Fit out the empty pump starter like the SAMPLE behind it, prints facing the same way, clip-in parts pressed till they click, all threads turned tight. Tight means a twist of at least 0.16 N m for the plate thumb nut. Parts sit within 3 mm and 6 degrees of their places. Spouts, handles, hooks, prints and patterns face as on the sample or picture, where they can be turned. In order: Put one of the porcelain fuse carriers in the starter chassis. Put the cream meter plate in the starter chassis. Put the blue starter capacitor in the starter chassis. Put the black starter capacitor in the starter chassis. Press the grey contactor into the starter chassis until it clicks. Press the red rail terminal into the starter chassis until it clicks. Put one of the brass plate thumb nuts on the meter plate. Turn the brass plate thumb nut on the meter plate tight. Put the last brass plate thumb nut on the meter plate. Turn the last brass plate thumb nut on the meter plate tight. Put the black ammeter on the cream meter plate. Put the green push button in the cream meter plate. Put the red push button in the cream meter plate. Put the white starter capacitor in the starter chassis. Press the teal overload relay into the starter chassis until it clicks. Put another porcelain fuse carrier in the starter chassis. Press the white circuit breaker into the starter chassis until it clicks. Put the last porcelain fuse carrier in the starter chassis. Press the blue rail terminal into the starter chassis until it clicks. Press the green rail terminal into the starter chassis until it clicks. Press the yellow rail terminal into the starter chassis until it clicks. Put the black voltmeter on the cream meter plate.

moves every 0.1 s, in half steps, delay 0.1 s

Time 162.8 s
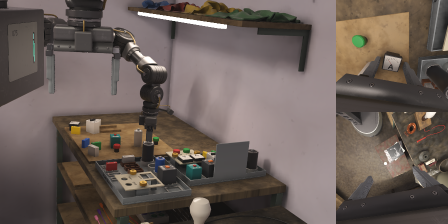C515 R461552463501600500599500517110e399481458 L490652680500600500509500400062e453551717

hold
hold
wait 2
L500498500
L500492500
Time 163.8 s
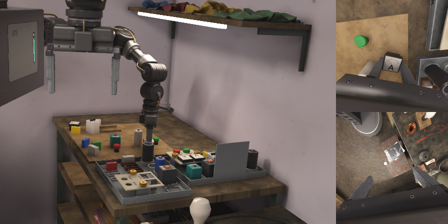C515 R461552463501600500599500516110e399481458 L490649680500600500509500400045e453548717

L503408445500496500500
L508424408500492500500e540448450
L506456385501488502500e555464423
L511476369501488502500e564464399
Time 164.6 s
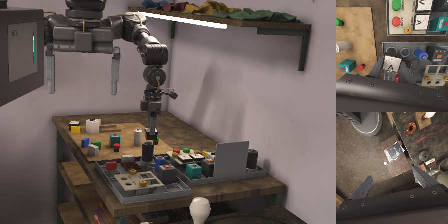C515 R461552462500600500599500516110e399481458 L493627646500600500519500402045e469533692

L509498366499488498500
L509500366499488498500e522492373
L509504366499488498500e513488368
L510516367500488500500e505506364
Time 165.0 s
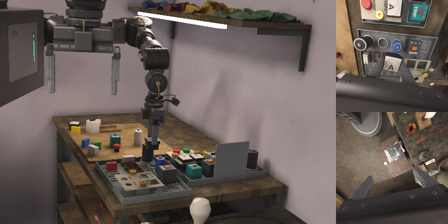C515 R461552463501600500599500517110e399481458 L495627618500600500528500404045e476534667

L508536371500488500500
L509550386499488498500
L507560410499490498500
L505548441
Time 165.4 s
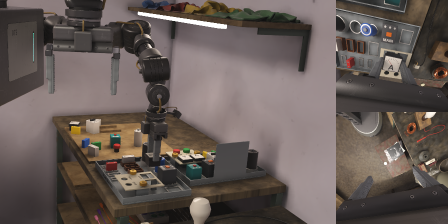C515 R461552462501600500599499516110e399481458 L497634589499600500538500407045e475539640

L504528472
L502510493
hold
L500500503
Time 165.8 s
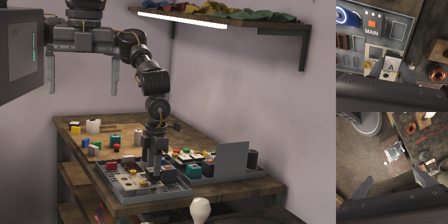C515 R461552462501600500599499517110e399481458 L498641580500600500540500408045e473545630

hold
hold
L500504500
L501510502502498499500
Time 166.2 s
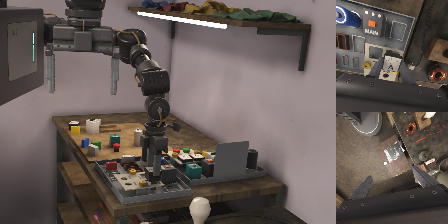C515 R461552463501600500599499517110e399481458 L498641580500600500540500408045e473545630

L501512502
L501510502
L500508500
L500508500
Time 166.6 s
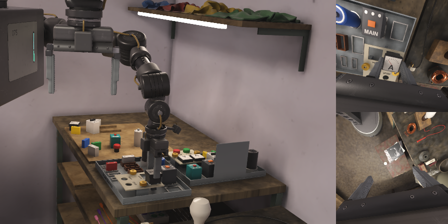C515 R461552463501600500599499516110e399481458 L498643580500600500541500409045e473547629

L500514500
L500520500
L500526500
L500528500
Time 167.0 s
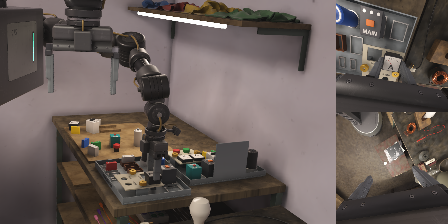C515 R461552463501600500599499517110e399481458 L498644580500600500541500409045e472548628

L500524500
L500520500
L500518500
L500520500
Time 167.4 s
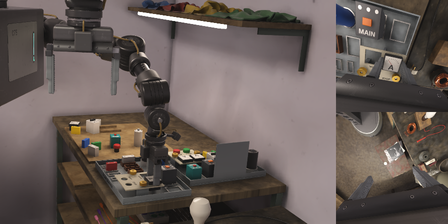C515 R461552463501600500599499517110e399481458 L498649580500600500541500409045e472551628

hold
hold
hold
L500510500
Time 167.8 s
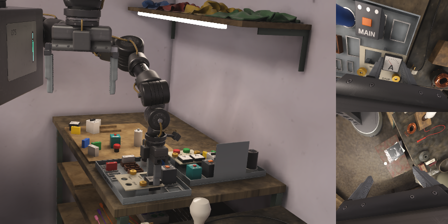C515 R460551463501600500599499517110e399481458 L498649580500600500541500409045e472551627

L500502500500500500510
L500500500500500500508
hold
hold
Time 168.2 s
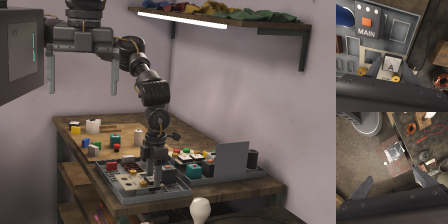C515 R461552463500600500599500517110e399481458 L498649580500600500541500409055e472551628

hold
hold
L500498500
hold
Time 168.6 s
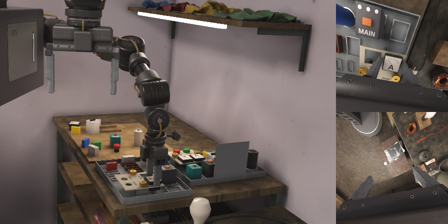C515 R461551463501600500599499516110e399481458 L498649580500600500541500409053e472551628

L500496500
L498490501
L498480501
L499460506
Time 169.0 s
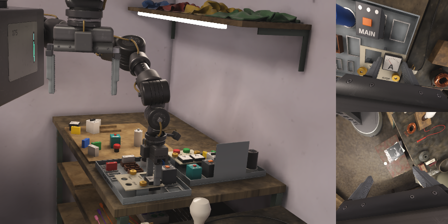C515 R461552463501600500599499517110e399481458 L498648580500600500541500409053e472550628

L500440513500498500500
L501436537500494500500
L500448563501490502500e517456572
Re500504500 L501470594500486503500e517470595
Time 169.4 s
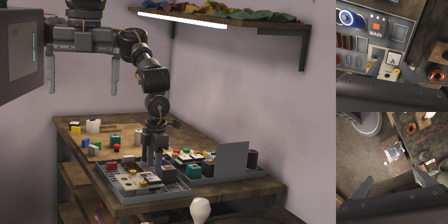C515 R461552462501600500599499517110e399481458 L498637583501600500542500409053e474543634

L501488614498482501491e512484616
L501496627500480500500
L498504630500480500500
L499502628500480500500
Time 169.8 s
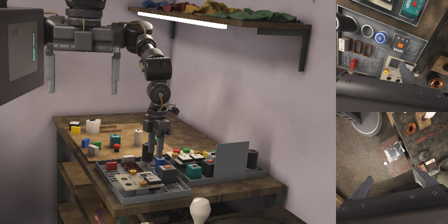C515 R461552463501600500599500516110e399481458 L498633605500600500553500415044e477539656

L499500628501480502500
L499500628501480502500
L499500628500480500500e469490609
L499500631500480500500
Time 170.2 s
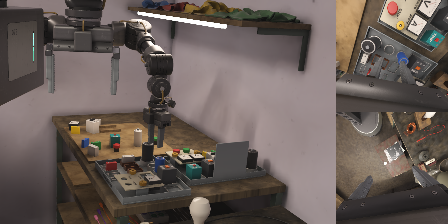C515 R461552463501600500599499516110e399481458 L498633631500600500564500423044e473539680

L500500626500480500500
L501502627501480502500
L500508626500480500500
L499518628500480500500
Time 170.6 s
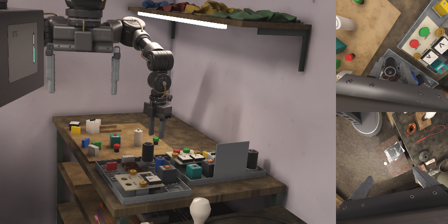C515 R461551463501600500599499517110e399481458 L498634657500600500574500433044e465538701

L499528628500480500500e453508571
L499536628501480502500
L500538620500480500500
L500538606500482500500
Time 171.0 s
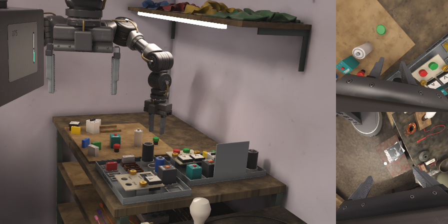C515 R461551463501600500599499516110e399481458 L498639683500600500583500444044e455540715

L500530586502486499500
L500516553502492499500
L499508526
L502502509
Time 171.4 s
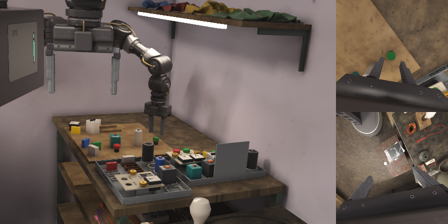C515 R461552463501600500599499517110e399481458 L498645701500600500588500453044e450544722

hold
hold
L499500498
hold
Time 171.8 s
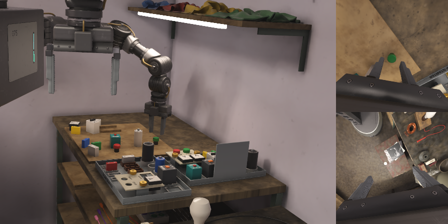C515 R461552463501600500599499517110e399481458 L498645702500600500588500453044e450544722

L500504500
L500514500
L500526500
L500536500
L498534501
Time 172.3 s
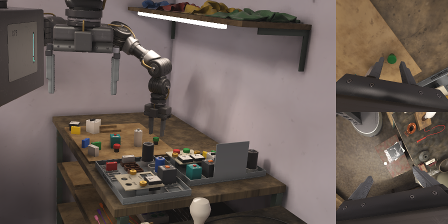C515 R461552463501600500599499517110e399481458 L498648702500600500588500453044e450545721

L498522501
L500508500500500500471
hold
hold
